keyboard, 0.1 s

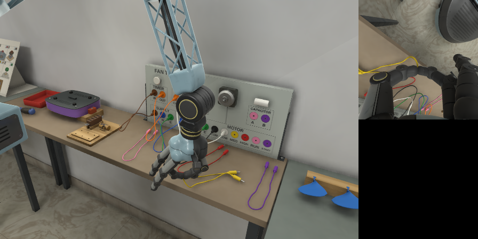R 23 541 656, -10 99 12, -98 -7 -18, 0, tips 0 -12 159, 30 95 177, 0 5 162, -30 95 177. Camera 601, 1 45 89, 100 -2 0

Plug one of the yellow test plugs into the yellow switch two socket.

> a5 f8 s2 middle 0 1 1
